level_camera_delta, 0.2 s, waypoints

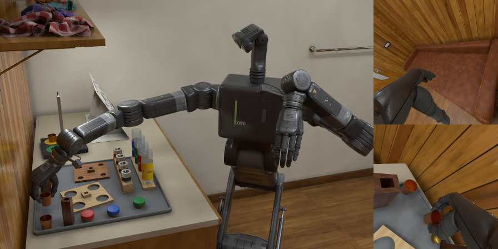R -496 781 1211, -11 99 13, -78 0 -63, 30, tips 15 23 124, 24 68 125, 6 68 125, -10 42 56, -22 42 51. L 292 530 1072, 0 100 1, 30 -1 95, 96, tips 15 12 123, 21 -106 124, 4 -106 125, -13 -107 122, -28 -104 102. Base. Camera 1665, 1 38 93, 100 -1 0

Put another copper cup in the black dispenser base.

R518431570500533500485t501515497i499492498m500494497r500500500l501499501 L500500501500500500500 B500500500
